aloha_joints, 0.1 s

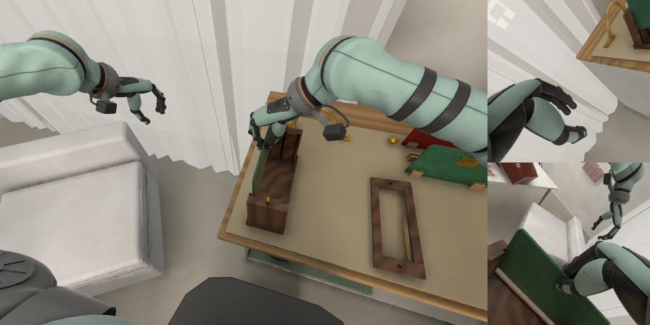R joints 83 34 -59 98 115 -73 3, 429 78 189, -2 6 -100, -8 99 7, 0, tips 13 32 105, 18 45 106, 3 44 106. L joints 34 105 -29 123 98 -50 39, 454 353 188, 1 0 -100, -96 29 -1, 29, tips 13 -19 105, 20 -60 105, 6 -60 105. Torso joints 226. Base. Head 16 47. Camera 144 24 539, 54 19 -82, 28 -96 -4
[0.597, 1.834, -0.515, 2.140, 1.704, -0.874, 0.684, 0.35, 0.013, -0.019, 0.105, 0.020, -0.060, 0.105, 0.006, -0.060, 0.105, 1.453, 0.588, -1.032, 1.717, 2.003, -1.275, 0.052, 0.00, 0.013, 0.032, 0.105, 0.018, 0.045, 0.106, 0.003, 0.044, 0.106, 0.226, 0.000, 0.000, 0.000, 0.287, 0.819]

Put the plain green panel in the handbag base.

[0.596, 1.834, -0.515, 2.140, 1.704, -0.873, 0.683, 0.35, 0.013, -0.019, 0.105, 0.020, -0.059, 0.106, 0.005, -0.060, 0.105, 1.386, 0.568, -1.055, 1.708, 1.934, -1.239, 0.010, 0.00, 0.014, 0.041, 0.102, 0.017, 0.040, 0.104, 0.004, 0.040, 0.104, 0.226, 0.000, 0.000, 0.000, 0.287, 0.819]
